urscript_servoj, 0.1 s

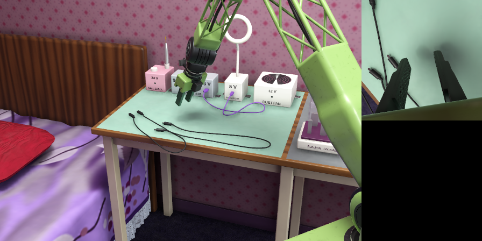R joints -5 38 106 25 12 -36, 924 96 71, 40 12 -91, 31 -95 1, 39. Torso joints 547. Camera -455 729 737, 82 -37 -44, -42 -90 -3
servoj([-0.0864, 0.6719, 1.8530, 0.4346, 0.2115, -0.6320])
rq_move(160)
set_torso([0.547])

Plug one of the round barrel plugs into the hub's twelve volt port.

servoj([-0.0972, 0.6675, 1.8814, 0.6925, 0.2369, -1.0139])
